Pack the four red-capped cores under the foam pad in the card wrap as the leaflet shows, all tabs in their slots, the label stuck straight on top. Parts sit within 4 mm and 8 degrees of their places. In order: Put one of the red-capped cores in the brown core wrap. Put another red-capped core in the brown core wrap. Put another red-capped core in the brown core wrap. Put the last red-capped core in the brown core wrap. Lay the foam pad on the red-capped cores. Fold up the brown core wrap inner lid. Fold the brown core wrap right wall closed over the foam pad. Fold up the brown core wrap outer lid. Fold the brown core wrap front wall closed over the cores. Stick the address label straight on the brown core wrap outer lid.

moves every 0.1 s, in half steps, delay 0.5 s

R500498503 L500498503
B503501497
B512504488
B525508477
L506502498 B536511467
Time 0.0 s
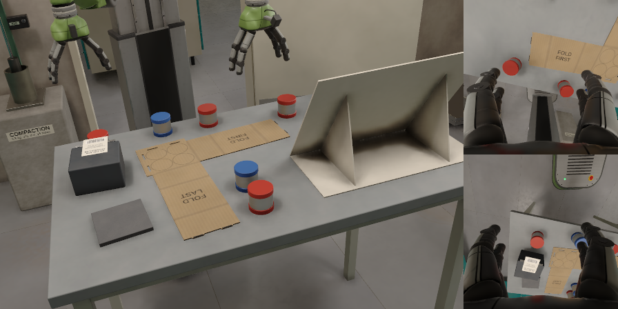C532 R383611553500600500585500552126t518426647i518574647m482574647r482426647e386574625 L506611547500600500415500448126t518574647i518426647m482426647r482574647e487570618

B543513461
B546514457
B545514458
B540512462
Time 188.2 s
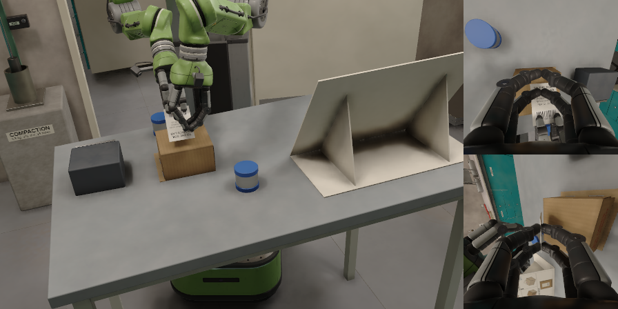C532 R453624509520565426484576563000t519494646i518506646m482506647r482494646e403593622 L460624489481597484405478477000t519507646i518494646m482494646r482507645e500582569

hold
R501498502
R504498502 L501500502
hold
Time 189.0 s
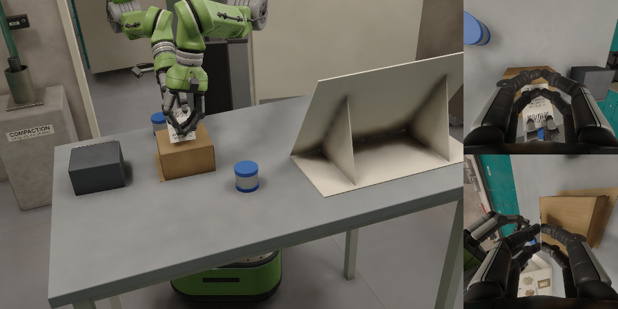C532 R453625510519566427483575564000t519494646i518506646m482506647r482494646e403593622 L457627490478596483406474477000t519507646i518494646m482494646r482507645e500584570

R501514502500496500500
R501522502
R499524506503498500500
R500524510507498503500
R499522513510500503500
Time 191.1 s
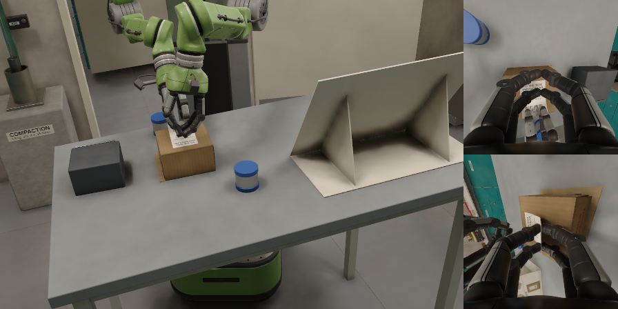C532 R453636512519573434480568570000t519496645i518506645m482505646r482495646e404594621 L457629491478596483406474477000t519507646i518494646m482494646r482507645e500585571

R501508504 L499514508r500496499
R501506504 L499514508
L500514507500502500500
L501514504m500504499
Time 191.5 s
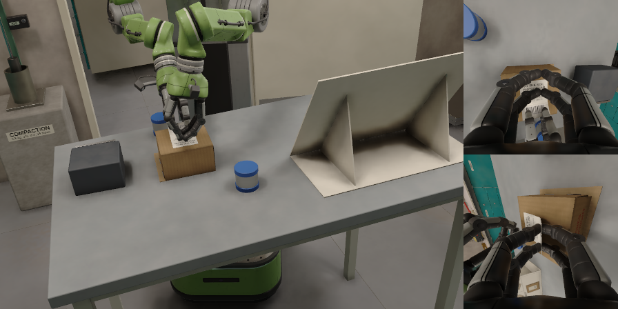C532 R453637512519573434480569570000t519496645i518505645m482505646r482496645e404594621 L457632493478596483406475477000t519507646i518494646m482494646r482507645e500586573

L501514502t500498499
L501514502
L501514502
L501516502
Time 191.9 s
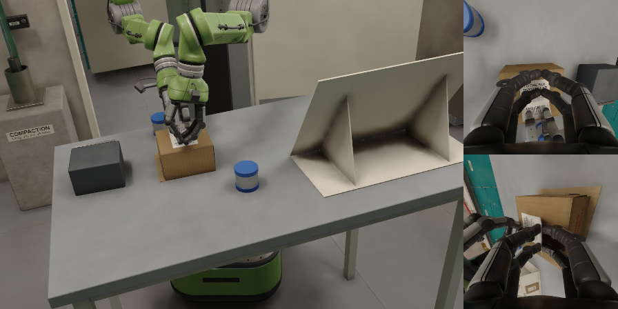C532 R453638512519573434480569570000t519496645i518505645m482505646r482496645e404594621 L456636494478596483406475478000t519507646i518494646m482494646r482507646e501587574

L501516502i500503498m500502499r500496498
Lr500496498
hold
Li500503499m500500501
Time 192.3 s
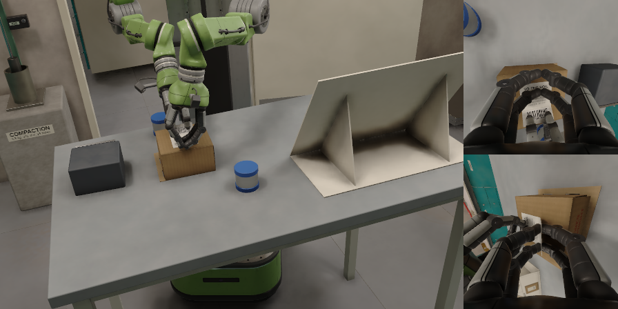C532 R453638513519573434480568570000t519496645i518505645m482505646r482496645e404594621 L457638494478596483406474478000t519507646i518494646m482495645r482508646e501587574

Rt500512493i500476486m500473484r500528481 Lm500500501r500496499
Rt500481501i500499500m500499500r500490500
Rt500485498r500492499
Rt500487497r500491499
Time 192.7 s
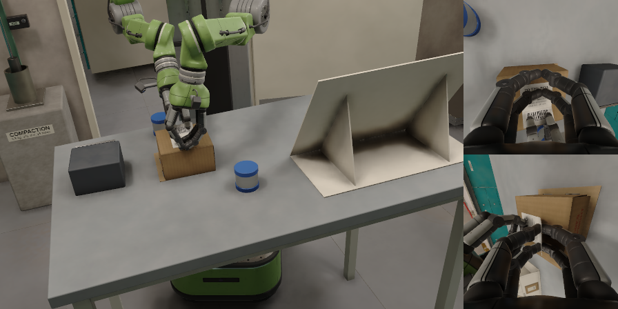C532 R453638513519573434480569570000t519496645i518505645m482505646r482496645e404594621 L457639494477596484406474478000t519507646i518494646m482496644r482509646e501587574

Rt500480499i500502500r500491498
Rt500486502i500501500r500487501 Lm500499501r500497499
R500500500t500491503r500484502
Rt500500502r500488503
hold
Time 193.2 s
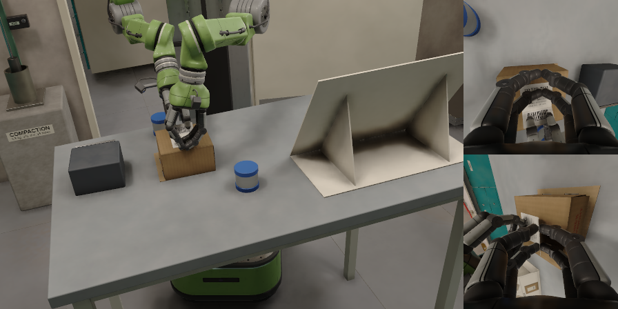C532 R453638513519573434480568570003t519485645i518504645m482504646r482490645e404594621 L457639494477596484406474478000t519507646i518494646m482496644r482509646e501587574

Rt500501501r500498501 Li500504498
hold
hold
Li500504499
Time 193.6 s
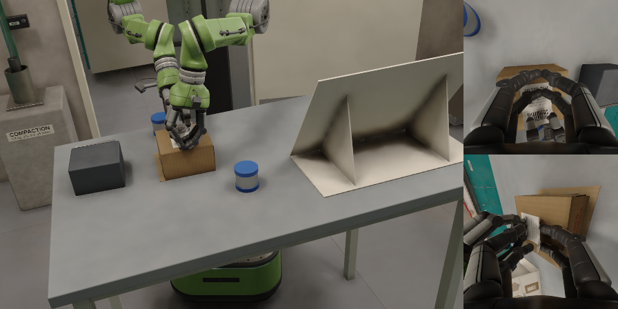C532 R453638513519573434480568570021t519468645i518505645m482504646r482475646e404594622 L457639494477596484406474478000t519507646i518494646m482496643r482509645e501587574

Lm500498501
Lr500498499
R499500498
hold
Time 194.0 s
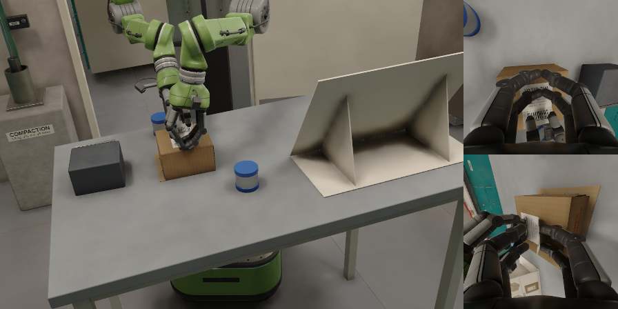C532 R453638513519573434480568570019t519470646i518505645m482504646r482471647e404594622 L457639494477596484406474478000t519507646i518494646m482496643r482509645e501587574

L501510504r500498500
hold
hold
R500500503
R499498508
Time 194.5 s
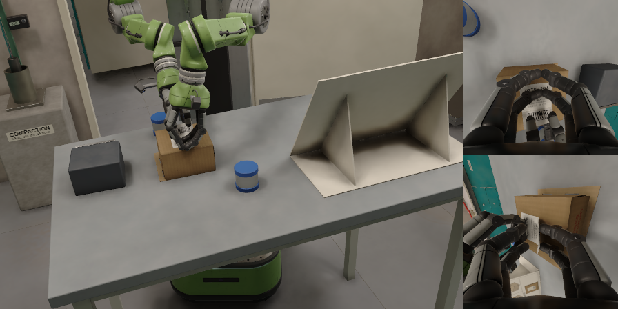C532 R453638513519573434480568570019t519470646i518505645m482504646r482471647e404594621 L457639494477596484406474478000t519507646i518494646m482496643r482509645e501587574

R498498511
R496498512
R495498513
R496498515
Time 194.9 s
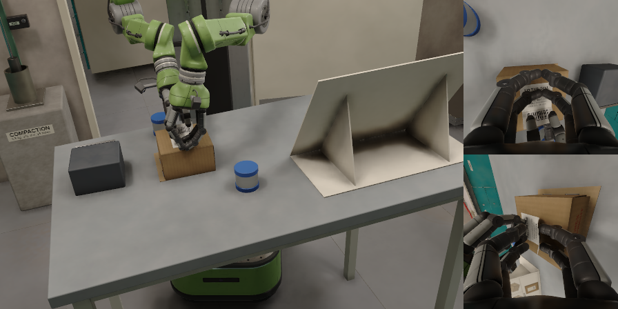C532 R453638513519573434480568570019t519470646i518505645m482504646r482471647e404594621 L457639494477596484406474478000t519507646i518494646m482496643r482509645e501588574

R496498518
R494498519
R494496519
R494496519 Lr500498500
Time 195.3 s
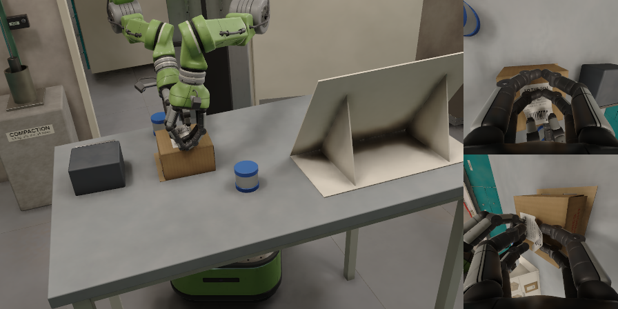C532 R452638514520573434480568570020t519470646i518506646m482504646r482471647e403593623 L457639494477596484406474478000t519507646i518494646m482496643r482509645e501588574

R494496516
R494498516
R496498515
Rr500499500
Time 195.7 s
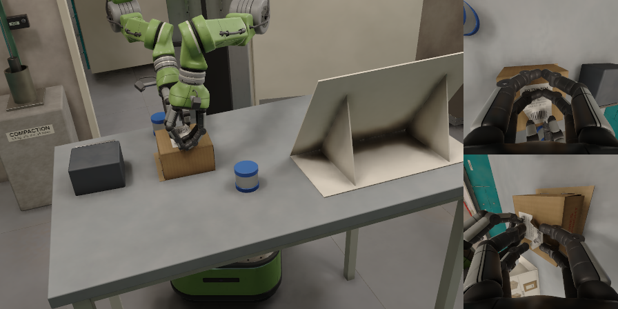C532 R452638516520573434480569570020t519470646i518505646m482504646r482471647e402593624 L456639494477596484406474478000t519507646i518494646m482496643r482509645e501588574

Rt500499500
Rr500498500 Lm500497502
hold
hold
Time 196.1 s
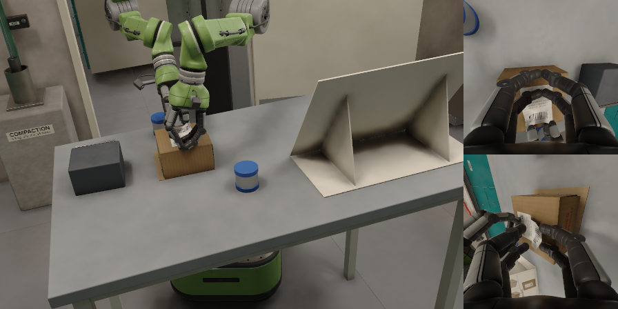C532 R451638519519573434480568570019t519470646i518505645m482504646r482471647e400592627 L456639494477596484406474478000t519507646i518494646m482496643r482509645e501588574

R498490514t500503500i500523501m500524500r500503499 L496506505
R493480527 L490502507
R491474536i500520501 L479502505500498500500
R491474536m500510500r500501500 L471502501
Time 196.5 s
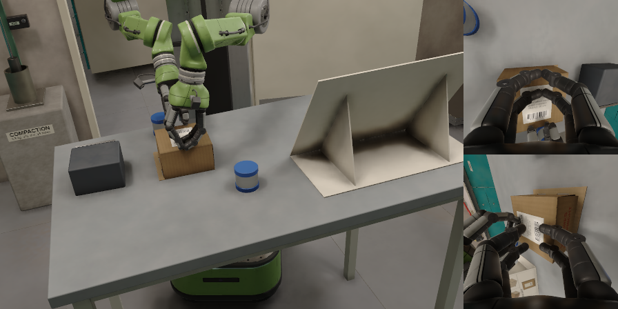C532 R451638519519573434480568570020t519469646i518505645m482504646r482469647e400592627 L456639494477596484406474478000t519507646i518494646m482496643r482509645e501588574

R491476536 L487502502m500499501
R490476534 L512502506
R491476536 L531504510
R493478535 L538502512
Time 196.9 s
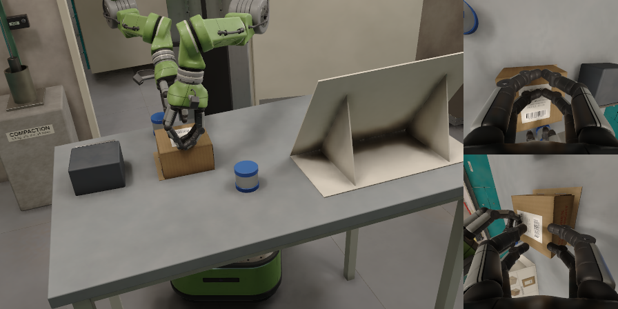C532 R450635522519573434480568570035t519472646i518522646m482522646r482472646e398591629 L455639494477596484406474478000t519507646i518494646m482495643r482509645e501587574

R496486522 L539502517
L534502520m500499501r500497499
L518502529
L503504535
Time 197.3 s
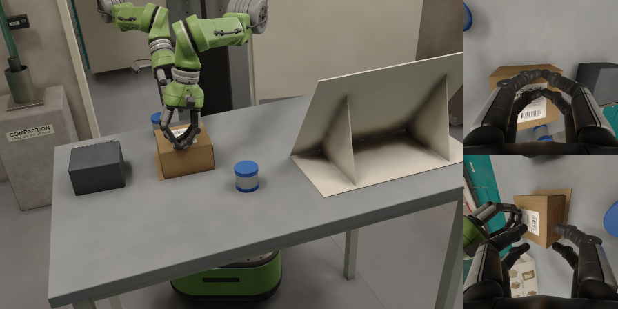C532 R447629531519573434480568570040t519472646i518527646m482528646r482472646e392587635 L455639495477596484406474477000t519507646i518494646m482496643r482509645e501588575

L486504532
L476502525
L469502512r500497499
L463504499
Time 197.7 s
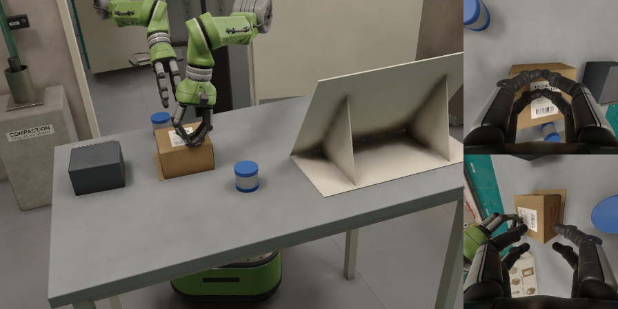C532 R447628533519573434480568570040t519472646i518527646m482528646r482472646e390585637 L461639499477596483406474477000t519507646i518494646m482496643r482509646e504589580

L461504493m500500501r500497499
L462502495
L467502506
L474502519
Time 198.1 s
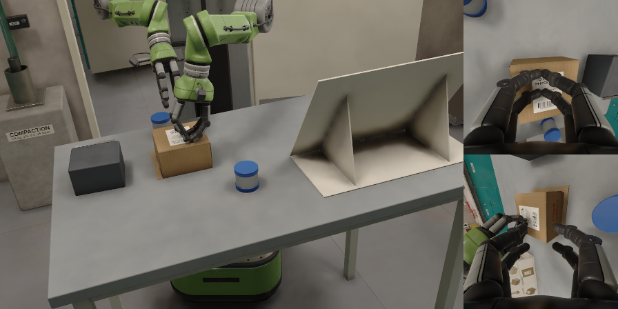C532 R447628533519573434480568570040t519472646i518527646m482528646r482472646e390585637 L457638503478596483406474477000t519507646i518494647m482495644r482509645e504589582

L483504532
L491504539
L507502534
L523502528
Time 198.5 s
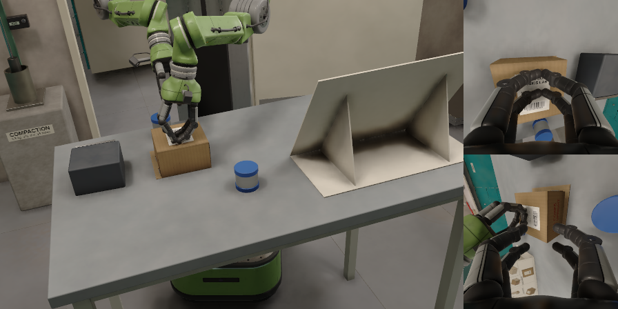C532 R447628533519573434480568570040t519472646i518527646m482528646r482472646e390585637 L450638502478596484406474477000t519507646i518494646m482496644r482509645e501589579

L533502518
L538502515
L541502513
L540504511
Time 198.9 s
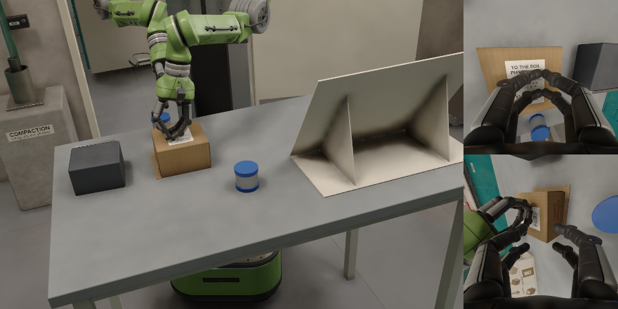C532 R447628533519573434480568570040t519472646i518527646m482528646r482472646e390585637 L447639507477596483406474477000t519507646i518494646m482496644r482509646e501589582

L525502507
L511502505
hold
hold
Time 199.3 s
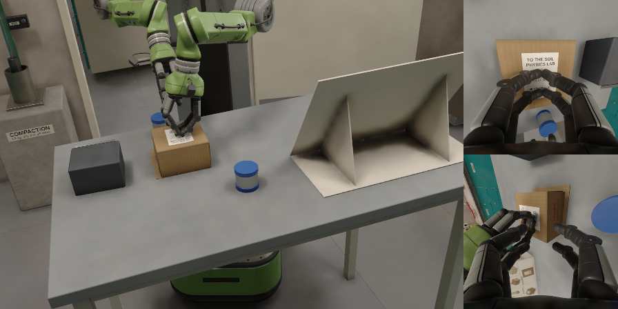C532 R447628533519573434480568570040t519472646i518527646m482528646r482472646e390585637 L454639511477596483406474477000t519507646i518494646m482497644r482509646e506590588

L501488502i500503499
L501472502t500503500i500497500m500494502r500501500
L498456497t500512501i500487501m500486502r500510501
L494452492t500518500i500480500m500481501r500516501
L488448484t500515500m500484501
